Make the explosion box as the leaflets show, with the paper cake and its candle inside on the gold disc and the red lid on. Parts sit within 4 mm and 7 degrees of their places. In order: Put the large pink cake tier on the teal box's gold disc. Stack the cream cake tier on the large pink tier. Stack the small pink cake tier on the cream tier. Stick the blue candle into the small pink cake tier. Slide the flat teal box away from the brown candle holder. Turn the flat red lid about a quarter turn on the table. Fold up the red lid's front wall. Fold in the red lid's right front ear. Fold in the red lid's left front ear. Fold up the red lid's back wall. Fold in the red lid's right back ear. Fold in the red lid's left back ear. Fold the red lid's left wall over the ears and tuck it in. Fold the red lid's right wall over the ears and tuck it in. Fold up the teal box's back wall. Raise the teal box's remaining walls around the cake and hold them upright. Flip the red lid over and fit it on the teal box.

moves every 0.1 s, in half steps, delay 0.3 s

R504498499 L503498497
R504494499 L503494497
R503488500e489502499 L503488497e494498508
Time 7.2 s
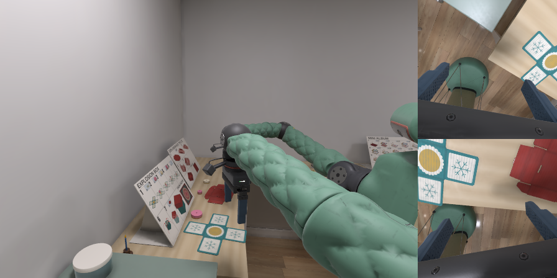C512 R527598501500600500479500598110e624551581 L519580390500600500479500598110e560543271

R503480500e489492499 L504480499e494488508
R504472499e490484501 L504472499e494480508
R504464499e489478502 L504466499e494472508
R504456499e487472500 L502458499e494466508
R504450499e487468500 L502450499e494462508
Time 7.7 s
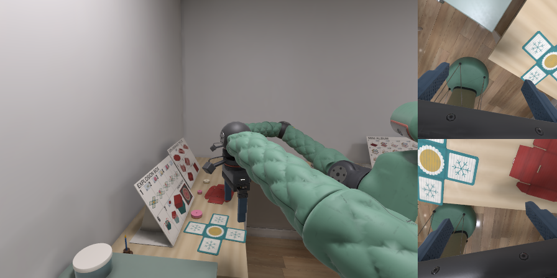C512 R527596501500600500479500598110e624549581 L519579389500600500479500598110e561541271

R504442499e489464499 L503442497e495458510
R503446500e489468499 L503448497e495462510
R504458499e489472499 L503458497e494468508
R504460499e487472500 L502460499e492468509
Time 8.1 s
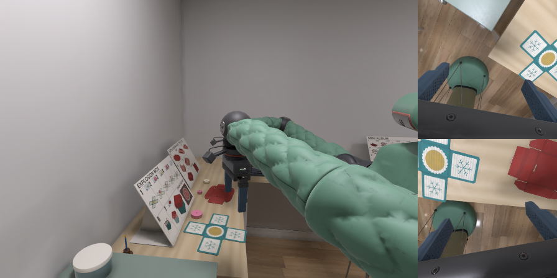C512 R527588501500600500479500598110e624541581 L519571390500600500479500598110e561533271

R504456499e489466499 L503456500e494464508
R503456500e489468499 L504458499e494464508
R504458499e489470499 L503458497e494466508
R504460499e487472500 L503460497e494468508
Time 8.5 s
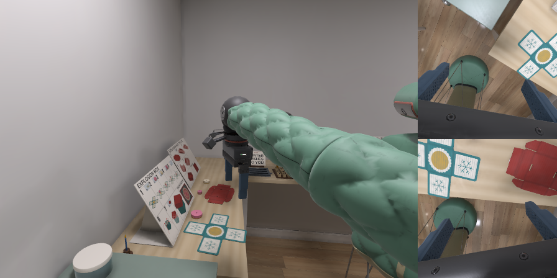C512 R527579501500600500479500598110e624533581 L519561389500600500479500598110e561525271

R504456499e489470499 L503458497e492466509
R504458499e489470499 L504458499e494468508
R504462499e489472499 L503462497e494470508
R504460499e487472500 L503460497e492470509
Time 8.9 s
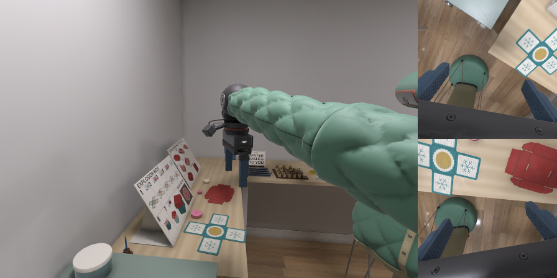C512 R527570501500600500479500598110e624525581 L519553390500600500479500598110e561516271

R506458500e487470500 L503458497e492468509
R506456500e489466499 L504456499e492464509
R504452499e489466499 L504454499e492462509
R504452499e486466499 L503452497e492462509
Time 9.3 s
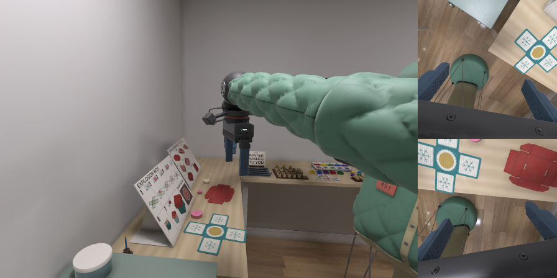C512 R527562501500600500479500598110e624517581 L519545389500600500479500598110e561509271

R504450499e487466500 L503450497e492460509
R504450499e487464500 L503450497e492458509
R504450499e487464500 L504452499e492458509
R504450499e487462500 L503452497e492458509
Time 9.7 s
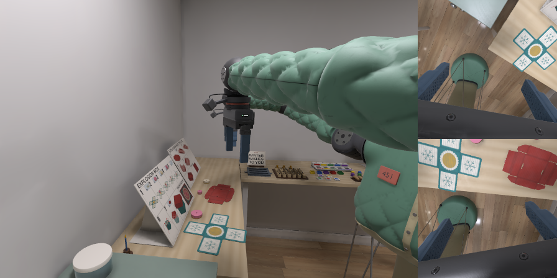C512 R527554501500600500479500598110e624508581 L519536390500600500479500598110e561500271

R504450499e489462499 L503450497e493458511
R504454499e487466500 L503452497e493462511
R504456499e487468500 L504456499e492464509
R506452500e487466500 L504454499e492462509
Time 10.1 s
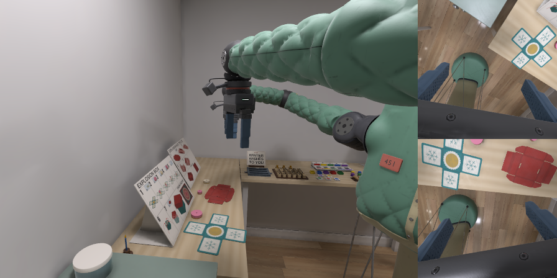C512 R527544501500600500479500598110e624498581 L519527390500600500479500598110e561490271

R506450500e487462500 L502450499e492460509
R504448499e487462500 L503448497e493458511
R504452499e486466499 L503452497e492460509
R504454499e486466499 L503454497e492462509
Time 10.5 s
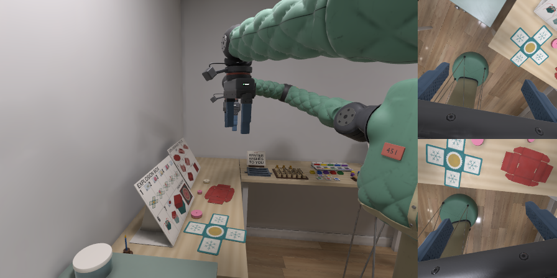C512 R527535501500600500479500598110e624489581 L519518390500600500479500598110e561481271

R504458499e487466500 L504458499e492464509
R504464499e487470500 L504464499e492466509
R506472500e487480500 L503474497e492476509
R506478500e487492500 L503480497e492486509
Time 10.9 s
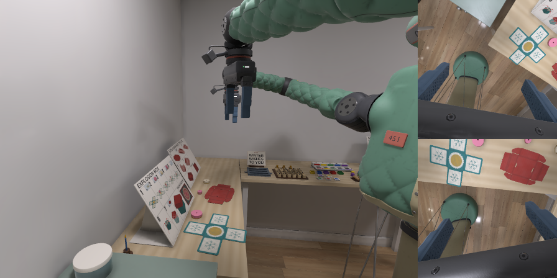C512 R527525501500600500479500598110e624480581 L519508390500600500479500598110e561471271

Re487502500
hold
hold
hold
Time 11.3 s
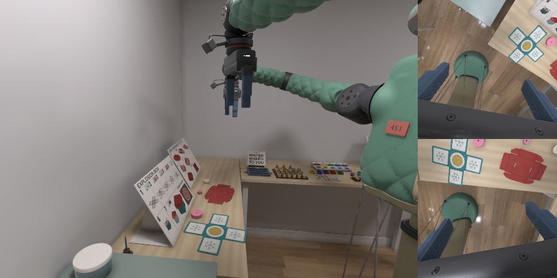C512 R527520501500600500479500598110e624473581 L519503390500600500479500598110e561465271

R505512512500502500482
R505532527500506500500
R501560544501508502500
R496582551501508502500
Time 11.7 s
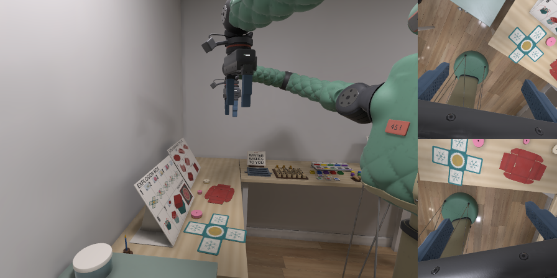C512 R527520501500600500479500598110e625472581 L519503390500600500479500598110e561465271

R489600549500508500500
R483608541500510500500
R477612528501510502500
R473616518501508502500
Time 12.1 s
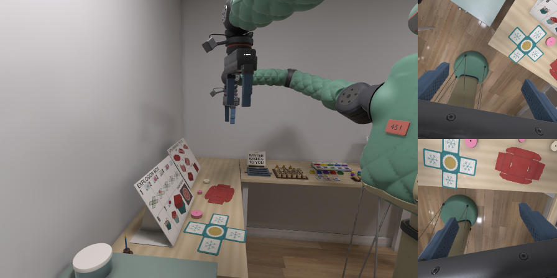C512 R526532509500600500484500599092e630468581 L519503390500600500479500598110e561465271

R468614506501508502500 L503496497
R466610497501508502500
R464606489500508500500
R460604481498508501500
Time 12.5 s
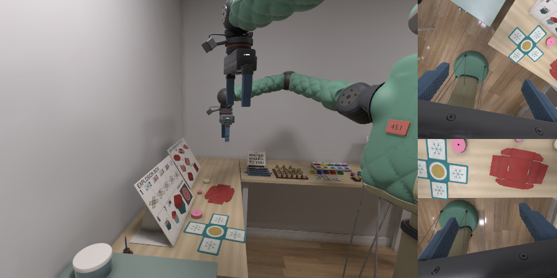C512 R521556516500600500490500600092e626473582 L519503390500600500479500598110e561465271

R458606475501508502500
R457604468501508502500
R455602462501508502500
R455596460500506503500
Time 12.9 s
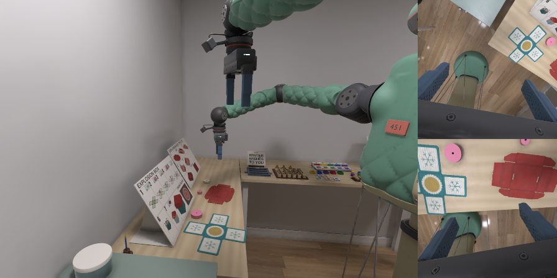C512 R513579514501600499496501600092e616494582 L519503390500600500479500598110e561465271

R454596455501506502500
R455594454501508502500
R453598448501508502500
R451594449501506502500
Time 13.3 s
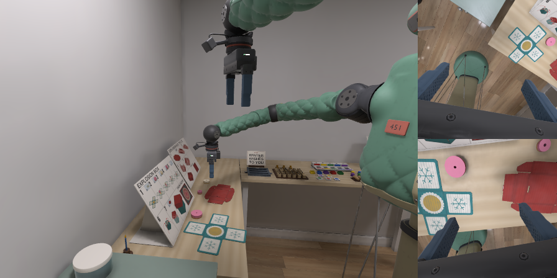C512 R503601507500600500501500600092e607525578 L519503390500600500479500598110e561465271

R454594450500506500500
R457592450500508503500e453594432
R469580461500508503500e463572445
R479562473
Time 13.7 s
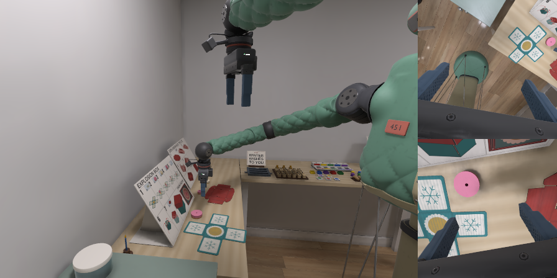C512 R493621498501600500507500600092e598550567 L519503390500600500479500598110e561464271

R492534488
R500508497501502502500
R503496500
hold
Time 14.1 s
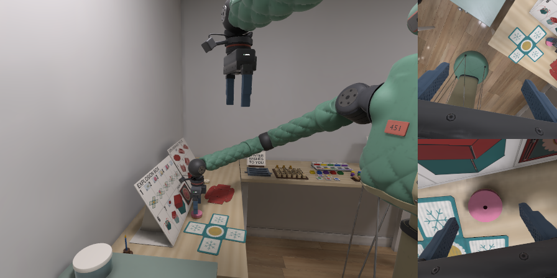C512 R486639490500600500511500599092e592564558 L519503390500600500479500598110e561465271

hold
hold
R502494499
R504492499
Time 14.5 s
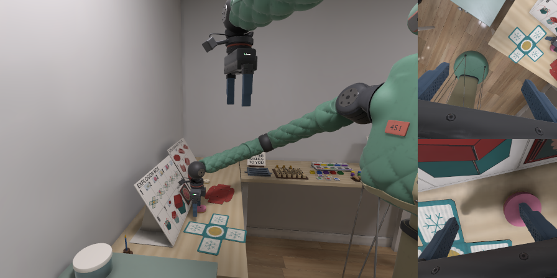C512 R485640489500600500512500599092e591565557 L519502390500600500479500598110e561464271

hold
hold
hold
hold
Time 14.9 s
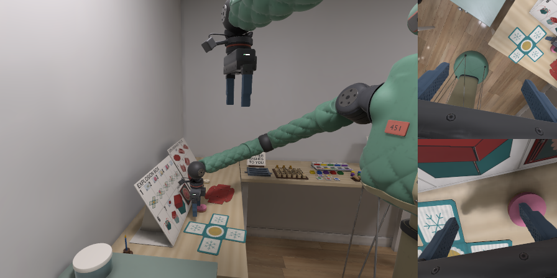C512 R485640489500600500512500599092e591565557 L519503390500600500479500598110e561465271

R504472507
R510452521
R520460554
R531492579499498498500
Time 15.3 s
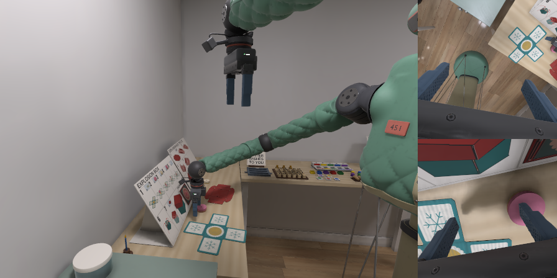C512 R485640489500600500512500599092e591565557 L519503390500600500479500598110e561464271

R527524572
R515542539
R506534510
hold
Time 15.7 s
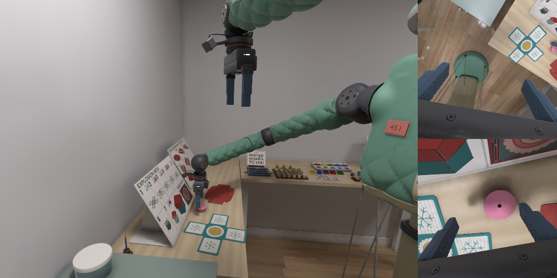C512 R489635501500600500511500599092e596557564 L519503390500600500479500598110e561464271

hold
hold
hold
hold
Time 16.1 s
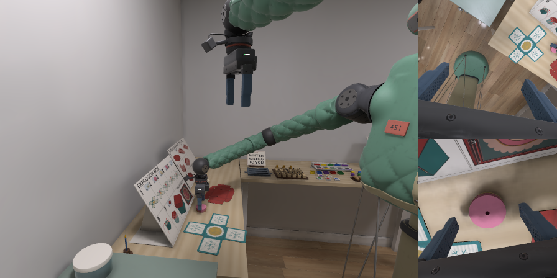C512 R490641504501600500511500599092e598557565 L519503390500600500479500598110e561465271

R504496502
hold
hold
R503496497
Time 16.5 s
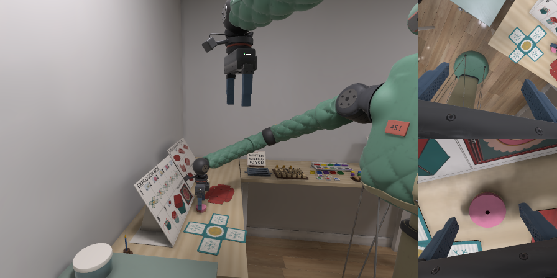C512 R490641504500600500511500599092e599557565 L519502390500600500479500598110e561465271

hold
hold
R502510499501502502480
R502524499
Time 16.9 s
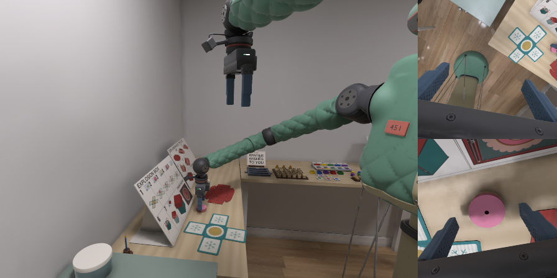C512 R491641505500600500511500599092e599557565 L519503390500600500479500598110e561465271

R503528497
R502518499
R503508497
hold
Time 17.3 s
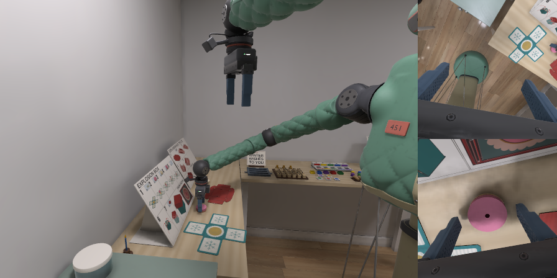C512 R490644504500600500512500599074e599558564 L519503390500600500479500598110e561465271

hold
hold
hold
hold
hold
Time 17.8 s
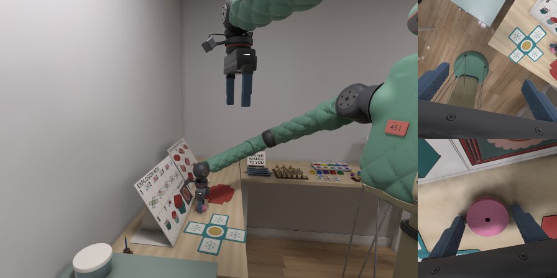C512 R490647504500600500512500599072e599559564 L519503390500600500479500598110e561465271

hold
R500498497
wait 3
R503496500500500500497
R503496500500500500496
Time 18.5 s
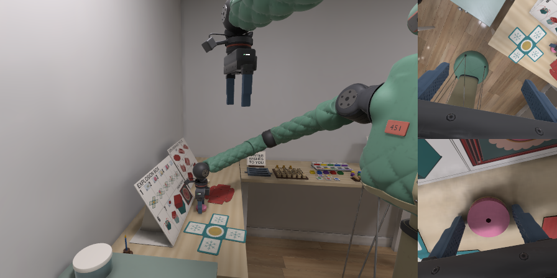C512 R490647504500600500512500599072e598560563 L519503390500600500479500598110e561465271

R503496500500500500497
hold
R502496499501500502497
hold
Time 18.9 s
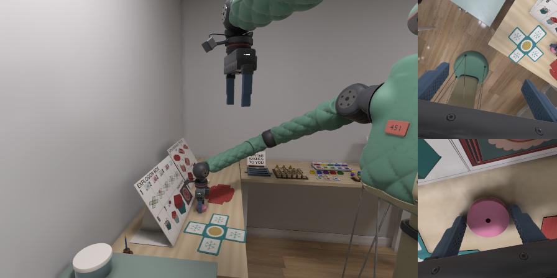C512 R490647504500600500512500599066e598560563 L519503390500600500479500598110e561465271

R503496497500500500497
hold
R502496499500500500497
hold
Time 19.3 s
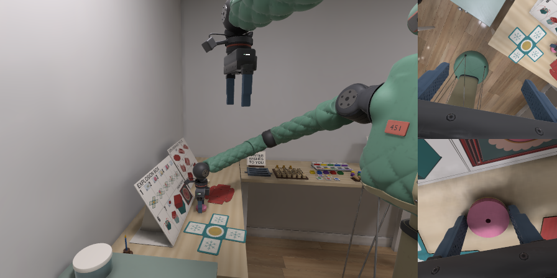C512 R490647504500600501512500599060e598560563 L519503390500600500479500598110e561465271

R503496500500500500497
hold
R504488499
R503476497
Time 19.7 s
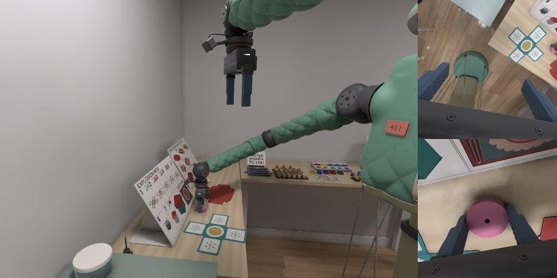C512 R490647504500600500512500599056e598560563 L519503390500600500479500598110e561465271

R507454484
R518432456
R530428427
R539442404
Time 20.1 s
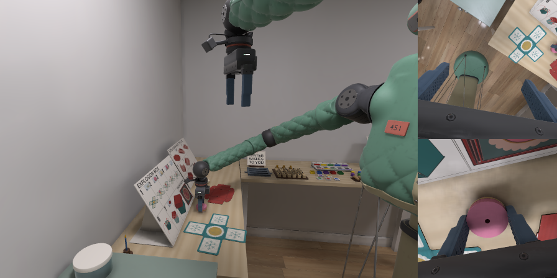C512 R490645504500600500512500599055e599559564 L519503390500600500479500598110e561465271

R543464390
R546476384
R544488386e471546459
R544498389
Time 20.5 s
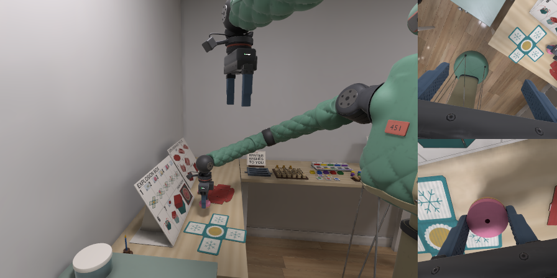C512 R496632488500600500512500599055e597557564 L519502389500600500479500598110e561465271

R538512399
R530530430
R517530462
hold
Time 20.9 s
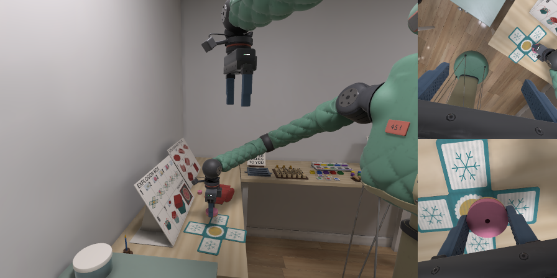C512 R505631465500600500512500599055e593565557 L519503390500600500479500598110e561464271

R503500497
hold
hold
R503524497
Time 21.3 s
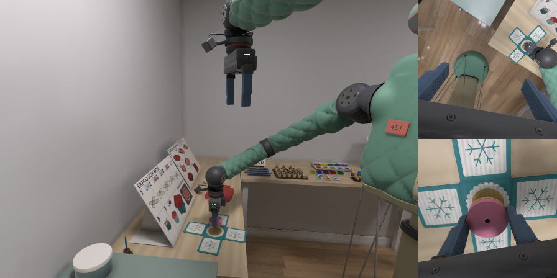C512 R507636458500600500512500599055e592572552 L519503390500600500479500598110e560464271

R503548497
R504550499
R501532502
R501518502
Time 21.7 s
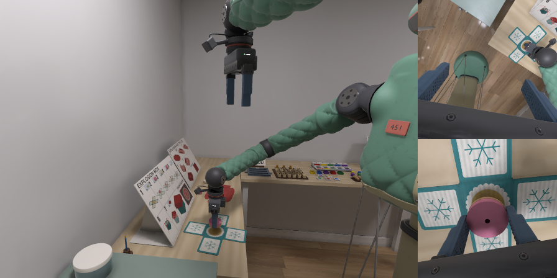C512 R508639458500600500512500599055e592573552 L519503390500600500479500598110e561464271

R503510497
hold
hold
hold
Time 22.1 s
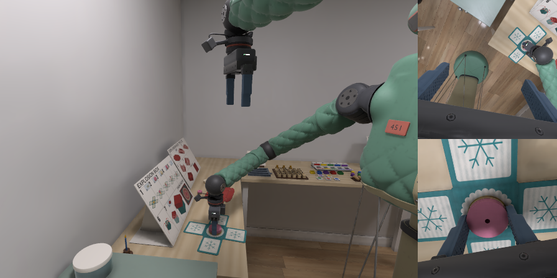C512 R507646459500600500512500599055e593576551 L519503390500600500479500598110e561464271

R502498499500500500523
hold
hold
hold
R504492499
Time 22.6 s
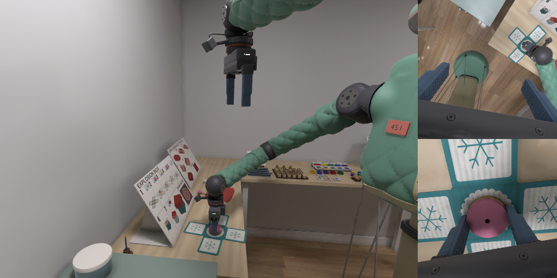C512 R507646458500600500512500599066e593576550 L519503390500600500479500598110e561464271

R504470499
R502446506
R498436544
R495442586
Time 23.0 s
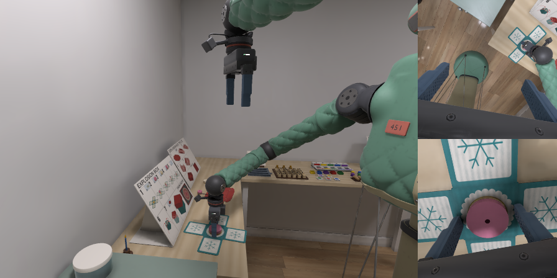C512 R508646458500600500512500599078e593576550 L519503390500600500479500598110e561464271

R494458616
R495476623
R492486626
R490490624
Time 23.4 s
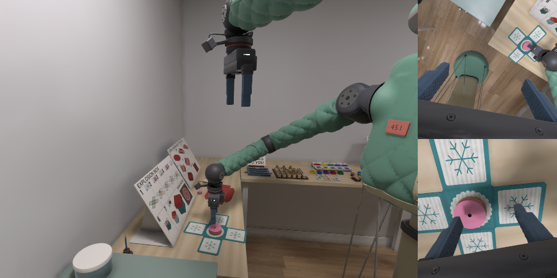C512 R507635470500600500512500599078e595567557 L519503390500600500479500598110e560464271

R491492628
R493492627
R493494630
R492496626
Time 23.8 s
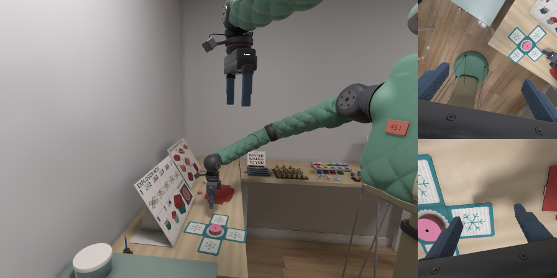C512 R505633493500600500512500599078e603551569 L519502390500600500479500598110e561464271

R493498627
R493498630
R493498624
R491498628
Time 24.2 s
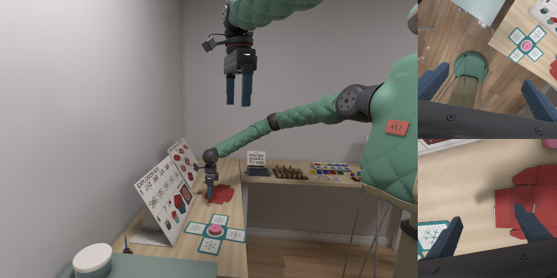C512 R502632523500600500512500599078e608535576 L519503390500600500479500598110e561465271

R491500628
R493502630
R494504626
R494506626
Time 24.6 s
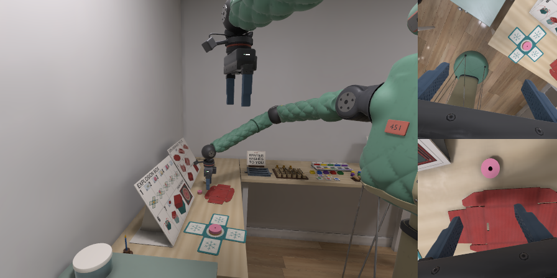C512 R500633549500600500512500599078e611524580 L519503390500600500479500598110e561465271

R495512623
R494518619501500502500
R497526592
R500530561
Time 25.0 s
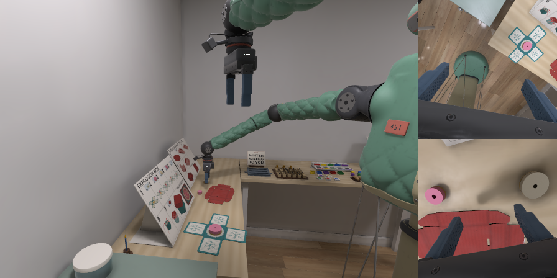C512 R498635575500600500512500599078e612521580 L519503390500600500479500598110e561465271

R502520530e484552485
R502506509e487536488
hold
hold
